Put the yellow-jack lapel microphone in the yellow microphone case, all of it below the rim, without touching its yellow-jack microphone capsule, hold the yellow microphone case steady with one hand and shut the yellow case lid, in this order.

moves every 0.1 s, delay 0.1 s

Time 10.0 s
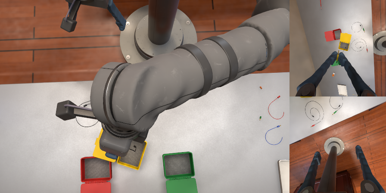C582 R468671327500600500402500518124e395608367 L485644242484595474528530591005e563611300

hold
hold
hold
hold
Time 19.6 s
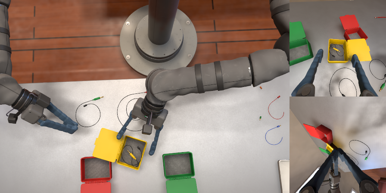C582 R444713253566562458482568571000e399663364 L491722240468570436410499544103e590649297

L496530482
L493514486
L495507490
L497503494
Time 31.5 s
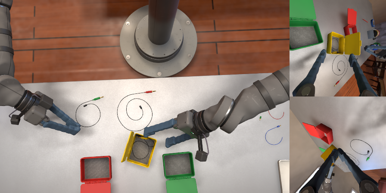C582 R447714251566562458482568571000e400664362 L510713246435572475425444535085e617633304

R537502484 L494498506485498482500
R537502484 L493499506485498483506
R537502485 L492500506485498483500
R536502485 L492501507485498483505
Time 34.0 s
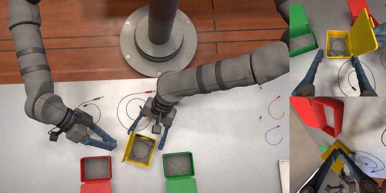C582 R475715239566562458482568571000e417665349 L501730245472577442410500544102e587632296

hold
hold
hold
hold
hold
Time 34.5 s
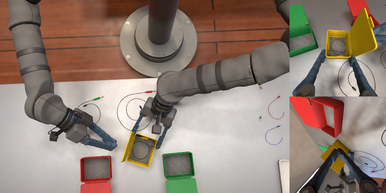C582 R475715239566562458482568571000e417665349 L501730245472577442410500544081e587632296

hold
R511491497
R521483495
R530480492
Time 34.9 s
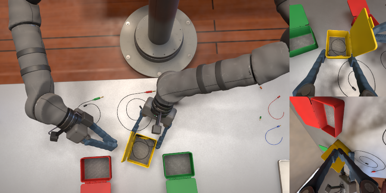C582 R479713239566562458482568571000e418664348 L501730245472577443410500544081e587632296

R532485491
R534493489
R535500488
R532507489
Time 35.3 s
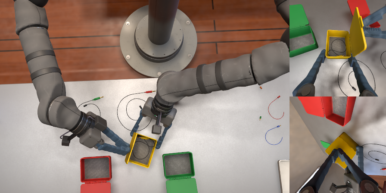C582 R490709235566562458482568571000e425662343 L501730245472577442410500544081e587632296

R528510491
R522512493
R517512494
R512512496
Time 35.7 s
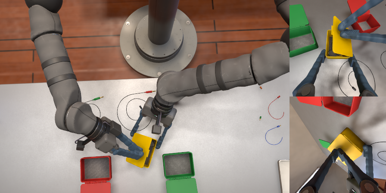C582 R498713232566562458482568571000e434663340 L501730245472577443410500544081e587632296

R509511497
R507510498
R505508498
R504507498
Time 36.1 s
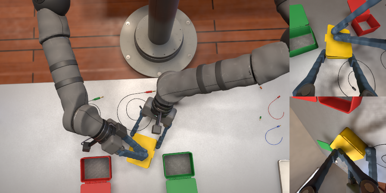C582 R501716231566562458482568571000e437664339 L501730245472577443410500544081e587632296

R504506499
R503506499
R502505499
R500504499
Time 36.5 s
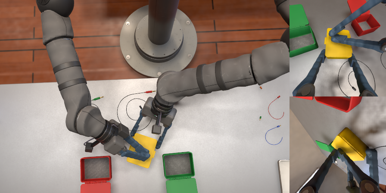C582 R502719231566562458482568571000e439665339 L501730245472577443410500544081e587632296

R500502500
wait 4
R500502500
R500503500
hold
hold
R495490503 L500500500500500500521
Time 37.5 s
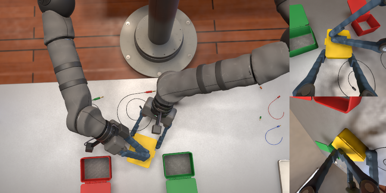C582 R502719231566562458482568571000e440665339 L501730245472577443410500544081e587632296

R489477507
R479465513
R472462518 L500498501
R466462522 L503487506
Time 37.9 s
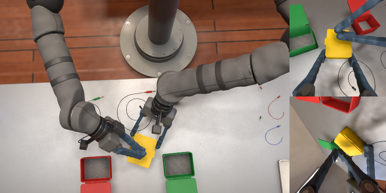C582 R496710234566562457482568571000e428662342 L501730245472577443410500544090e587632296

R462462524 L506474513
R461461525 L509464519e515470504
R463464524 L511461523e516467505
R474474517 L512462527e518467507
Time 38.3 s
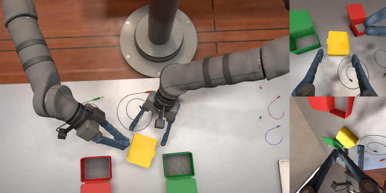C582 R485698242566562457482568571000e415658347 L503721249472577442410500544102e590627297

L515464531e520470508
L517465535e521471510
L518466535e521472511
L513476526
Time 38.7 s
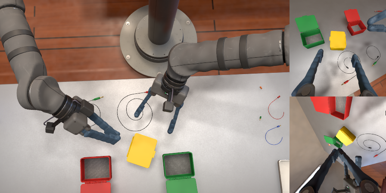C582 R480694245566562457482568571000e408655351 L509707262471576442410500544102e599613300

L507488514
hold
hold
hold
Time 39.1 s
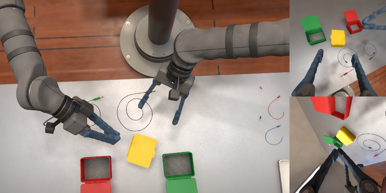C582 R480694245566562458482568571000e409655351 L511704265472577442410500544102e601611301

hold
hold
hold
hold
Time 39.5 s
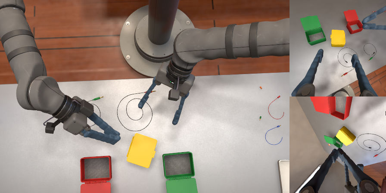C582 R480694245566562458482568571000e409655351 L511704265472577443410500544102e601611301

hold
hold
hold
hold
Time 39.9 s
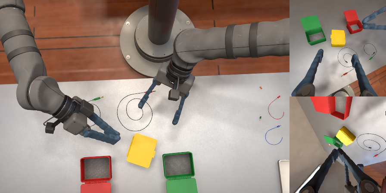C582 R480694245566562458482568571000e409655351 L511704265472577443410500544102e601611301

done
